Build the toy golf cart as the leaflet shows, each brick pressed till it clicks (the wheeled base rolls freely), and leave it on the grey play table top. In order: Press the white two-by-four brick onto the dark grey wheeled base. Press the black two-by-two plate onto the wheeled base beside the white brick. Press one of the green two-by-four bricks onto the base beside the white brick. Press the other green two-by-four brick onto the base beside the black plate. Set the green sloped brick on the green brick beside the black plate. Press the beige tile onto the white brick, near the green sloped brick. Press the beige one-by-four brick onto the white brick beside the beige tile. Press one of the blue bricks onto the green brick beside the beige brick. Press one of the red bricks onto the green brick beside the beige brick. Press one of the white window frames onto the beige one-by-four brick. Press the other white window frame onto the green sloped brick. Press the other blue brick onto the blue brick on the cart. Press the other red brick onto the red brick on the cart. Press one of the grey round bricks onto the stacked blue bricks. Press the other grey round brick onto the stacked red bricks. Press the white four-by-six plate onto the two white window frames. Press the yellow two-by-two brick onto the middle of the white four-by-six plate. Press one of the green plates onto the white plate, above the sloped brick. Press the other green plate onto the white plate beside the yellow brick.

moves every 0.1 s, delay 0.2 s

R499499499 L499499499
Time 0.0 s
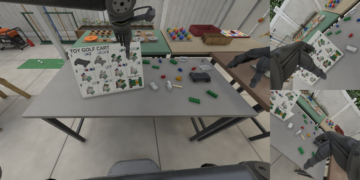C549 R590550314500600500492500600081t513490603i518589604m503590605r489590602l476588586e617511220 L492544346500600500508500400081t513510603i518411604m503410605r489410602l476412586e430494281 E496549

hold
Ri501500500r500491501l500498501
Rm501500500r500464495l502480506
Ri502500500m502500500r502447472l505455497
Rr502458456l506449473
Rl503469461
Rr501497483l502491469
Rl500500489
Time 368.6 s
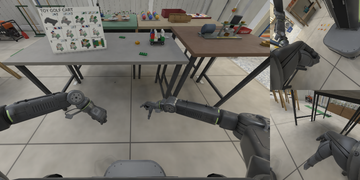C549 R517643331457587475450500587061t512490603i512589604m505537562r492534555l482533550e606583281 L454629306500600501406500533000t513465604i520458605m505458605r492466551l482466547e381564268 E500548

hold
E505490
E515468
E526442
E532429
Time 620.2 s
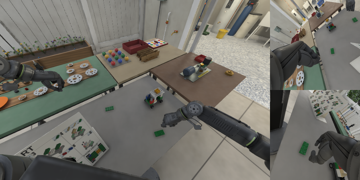C549 R545645306500600499402500481011t514523591i515556592m505536563r492534556l482533550e614588256 L411582326500600501430500429000t512467604i519461605m505459605r492466551l482466546e374550240 E510548

R485513502501492500500
hold
R499501499 Lt500496499
L501499499
hold
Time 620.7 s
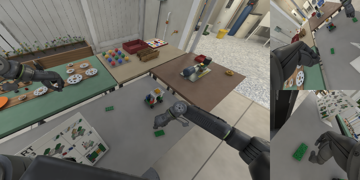C549 R539650307500600500404500472012t514522591i515556592m505536563r492534556l482533550e608592261 L411582326500600501430500429000t512467604i519461605m505459605r492466551l482466546e374550240 E510548

hold
hold
R502499499
R503500499
hold
R502500499
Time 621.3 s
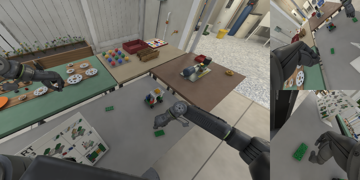C549 R540650307500600500404500472012t514522591i515556592m505536563r492534556l482533550e608592261 L411582326500600501430500429000t512467604i519461605m505459605r492466551l482466546e374550240 E510548

hold
hold
R503511495
R504522491500501501500 Li501499500
R505528488
R504525489
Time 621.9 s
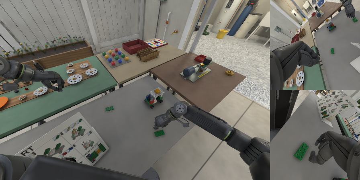C549 R541653306500600500404500472012t514522591i515556592m505536563r492534556l482533550e608593260 L411582326500600501430500429000t512467604i519461605m505459605r492466551l482466546e374550240 E510548

R503521492 Li500499500
R502517495
R501514497
R501511499
R501507499
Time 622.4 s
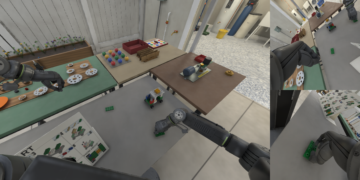C549 R542663303499600500404499473012t514522591i515556592m505536563r492534556l482533550e607596257 L411582326500600501430500429000t512467604i520461605m505459605r492466551l482466546e374550240 E510548

R501504499
Ri499500500
Rt500503500i500497500
Rt500505500i500495500
Ri501495500
Rt500499500i501495500
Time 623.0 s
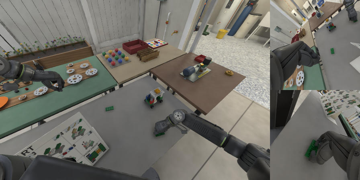C549 R542664304500600500404500473009t515524590i515554592m505536563r492534556l482533550e606597258 L411582326500600501430500429000t512467604i520461605m505459605r492466551l482466546e374550241 E510548

Rt500501500i501498499m500500499r500500499l500500499
Ri500498499m500500497r500500497l500500498
Rt499503500i500498499
R501500498m500500497l501500498
R501499498r500500498l501501498
hold
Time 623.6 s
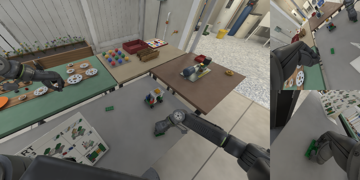C549 R542664304500600500404500473008t515524590i515553592m505536560r492534553l482533548e606597257 L411582326500600501430500429000t512467604i520461605m505459605r492466551l482466546e374550241 E510548

R500499499
Rt500503499i500497499m500500499r500501499l500500499
hold
hold
Lt500497499i501496501
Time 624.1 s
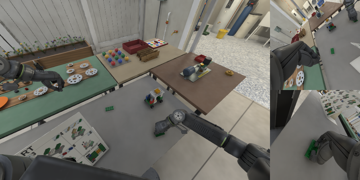C549 R542664303500600500404500473007t514525590i515552592m505536558r492535551l482534546e606597257 L411582326500600501430500429000t512467604i520460605m505459605r492466551l482466546e374550240 E510548

Lt500507501i502487503m499505494
Lt500523503i501469504m498510479r500500501l500500501
Lt498538500i496458500m499507467r500500503
Lt500531499i493464497m501498467r500501504l500500501
Lt501523496i493479495l500500501
Li496491497r500500502l500500501
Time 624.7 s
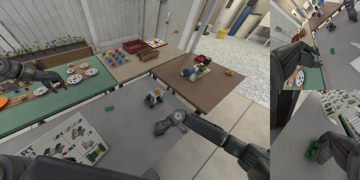C549 R542664303499600500404499473007t514525590i515552592m505536558r492535551l482534546e606597257 L411582326500600501430500429043t511499606i517420607m504468571r492466553l482466547e374550240 E510548

Lm500499498l500500501
Ll500500501
hold
R501494499
R502484499e506491502 Ll501501501
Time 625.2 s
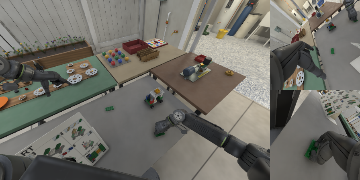C549 R542664303499600500404499473007t514525590i515552592m505536558r492535551l482534546e606597257 L411582326500600501430500429061t512511603i513411604m505464563r492466555l482466549e374550240 E510548

R502476499
R501473499 Ll500501501
R500478499
hold
hold
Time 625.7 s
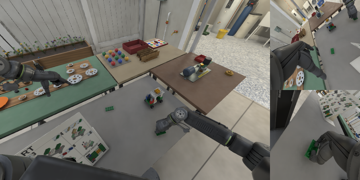C549 R542655303500600500404500473007t514525591i515552592m505536558r492535551l482534546e609593258 L411582326500600501430500429061t512511603i513411604m505464563r492466555l482467550e374550240 E510548

hold
hold
B500499503
B501496511
R501499499 B503492522
B505489534
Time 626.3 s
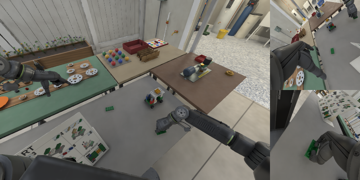C549 R542654303500600500404500473007t514525591i515552592m505536558r492535551l482534546e610593258 L411582326500600501430500429061t512511603i513411604m505464563r492466555l482467550e374550240 E510548

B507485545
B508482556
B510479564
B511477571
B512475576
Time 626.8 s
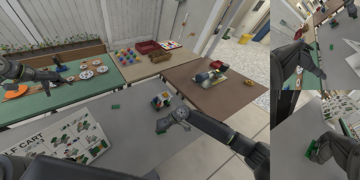C549 R542654303499600500404499473007t514525591i515552592m505536558r492535551l482534546e610593258 L411582326500600501430500429061t512511603i513411604m505464563r492466555l482467550e374550241 E510548

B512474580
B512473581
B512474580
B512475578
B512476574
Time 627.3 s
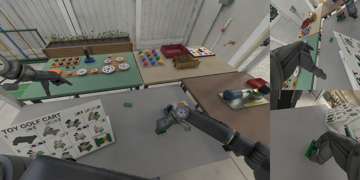C549 R542654304499600500404499473007t514525591i515552592m505536558r492535551l482534546e610593258 L411582326500600501430500429061t512511603i513411604m505464563r492466555l482467550e374550241 E510548

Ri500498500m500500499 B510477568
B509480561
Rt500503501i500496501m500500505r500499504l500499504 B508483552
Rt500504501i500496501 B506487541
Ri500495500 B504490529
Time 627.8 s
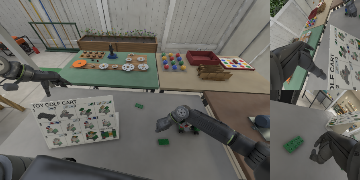C549 R542654303499600500404499473002t514528590i515548591m505536558r492534552l482533547e609593258 L411582326500600501430500429061t512511603i513411604m505464563r492466555l482467550e373550241 E510548

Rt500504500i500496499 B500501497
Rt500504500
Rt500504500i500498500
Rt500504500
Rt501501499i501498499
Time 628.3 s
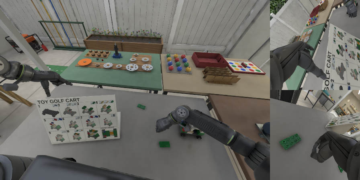C549 R542654303500600500404500473000t514533591i516544592m505536562r492534555l482532550e610593258 L411582326500600501430500429061t512511603i513411604m505464563r492466555l482467550e374550240 E510548

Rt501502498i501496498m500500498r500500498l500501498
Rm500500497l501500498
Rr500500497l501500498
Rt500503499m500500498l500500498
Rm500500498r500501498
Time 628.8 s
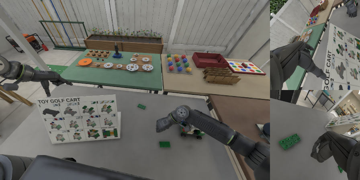C549 R542654303499600500404499473000t515534590i516542592m505536560r492534552l483533548e610593258 L411582326500600501430500429061t512511603i513411604m505464563r492466555l482467550e374550240 E510548

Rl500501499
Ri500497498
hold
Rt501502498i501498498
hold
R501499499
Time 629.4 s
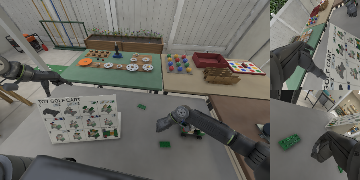C549 R542654303499600500404499473000t514534591i516542591m505536558r492535551l482534546e610593258 L411582326500600501430500429061t512511603i513411604m505464563r492466555l482467550e374550240 E510548

R502488496500505500500t500500499i500501500r500500501
R504476491500511500500t500494501i499507500m500500502l500500501
R510474478500516500500t499489502i498513501m500500504r499500502l500499503
R515483466500517500500t500489502i498512501m500500504l500499503
R515498465500515500500t500493500i498508500r500500502
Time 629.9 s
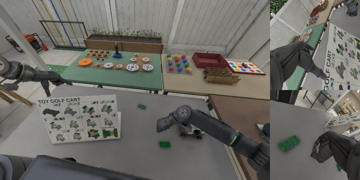C549 R543649302500600500402500480000t515530590i516547591m505536559r492535552l482534547e614590253 L411582326500600501430500429061t512511603i513411604m505464563r492466555l482467550e374550240 E510548

R511510474500512500500t500498499i499502500l500500501
R506512486r500500501
hold
Rr500499501
hold
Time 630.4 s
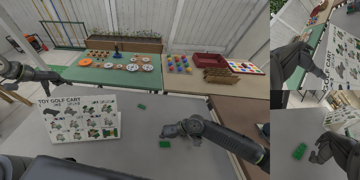C549 R547650291500600500400500499011t514522591i514556592m505536562r492535554l482533550e620586243 L411582326500600501430500429061t512511603i513411604m505464563r492466555l482467550e373550241 E510548

R500500499
R500501499
R500509496500501500500
R500520491
R500526488
